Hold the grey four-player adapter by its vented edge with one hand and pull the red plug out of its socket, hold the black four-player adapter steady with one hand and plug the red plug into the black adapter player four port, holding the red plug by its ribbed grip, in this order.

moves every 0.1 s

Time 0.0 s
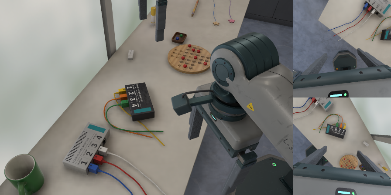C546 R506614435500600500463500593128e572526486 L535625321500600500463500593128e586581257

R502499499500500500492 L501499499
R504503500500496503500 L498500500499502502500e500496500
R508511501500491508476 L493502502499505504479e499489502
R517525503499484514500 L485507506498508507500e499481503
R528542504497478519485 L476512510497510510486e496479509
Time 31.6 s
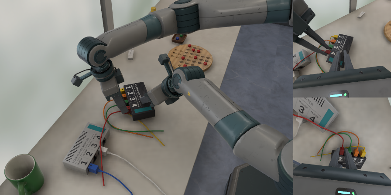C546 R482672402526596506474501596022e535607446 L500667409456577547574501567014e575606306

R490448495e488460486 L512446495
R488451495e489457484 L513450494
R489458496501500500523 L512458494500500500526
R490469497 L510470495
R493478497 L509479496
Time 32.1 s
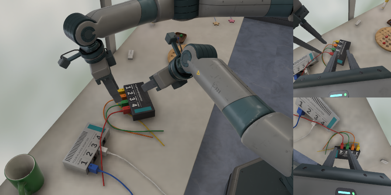C546 R477654400526596507473500596045e532593442 L504649407456577547574501567040e574594300

L506487497
hold
R501497500
hold
hold
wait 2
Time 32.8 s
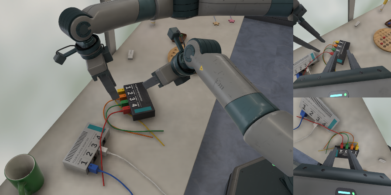C546 R476651400526596507473500596045e531591440 L506646407456577547574501567040e573593299

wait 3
R503498499
R504498499
hold
L502499500
R502499500
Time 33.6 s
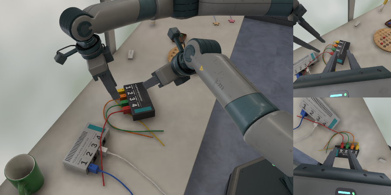C546 R477651400526596507473500596045e531591441 L506646407456577547574501567040e573593299

hold
hold
hold
hold
hold
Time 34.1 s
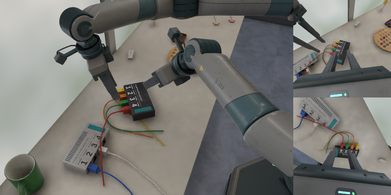C546 R477651400526596507473500596045e531591441 L506646407456577547574501567040e573593299

done
